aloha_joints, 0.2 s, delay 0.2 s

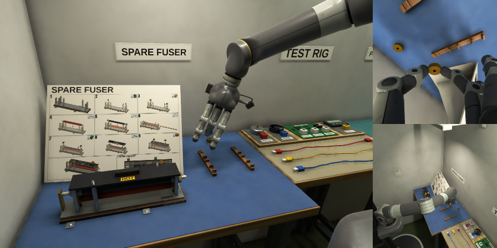R joints 36 63 60 89 -65 56 -134, 715 83 113, 15 26 -95, -88 48 -1, 22, tips 0 -24 175, 30 99 175, 0 21 178, -30 100 174. Torso joints 792. Camera 31 351 440, 89 -23 -39, -24 -97 3
[0.633, 1.103, 1.041, 1.548, -1.135, 0.977, -2.336, 0.15, 0.000, -0.024, 0.175, 0.030, 0.099, 0.175, 0.000, 0.021, 0.178, -0.030, 0.100, 0.174, 0.792]

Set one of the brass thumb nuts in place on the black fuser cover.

[0.580, 0.974, 1.055, 1.781, -1.136, 0.851, -2.049, 0.05, 0.000, -0.018, 0.173, 0.030, 0.099, 0.175, 0.000, 0.011, 0.174, -0.030, 0.095, 0.176, 0.792]
